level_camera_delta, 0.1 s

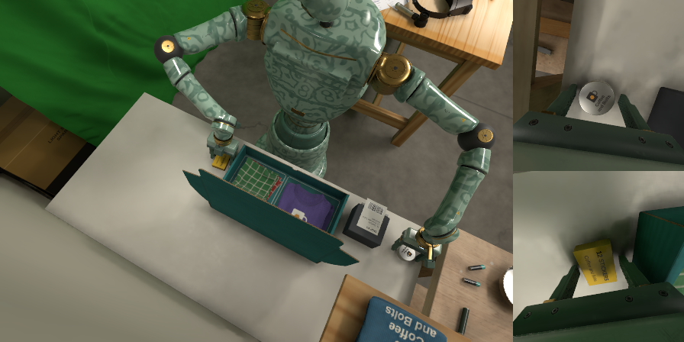R -116 1066 507, -10 98 -18, 93 3 -36, 72. L 558 1066 142, -7 98 -20, -88 4 47, 76. Base. Camera 1864, 2 92 39, 100 -2 0

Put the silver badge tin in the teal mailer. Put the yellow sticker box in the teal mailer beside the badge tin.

R500500500500500500497 L501500500500500500497 B500500500
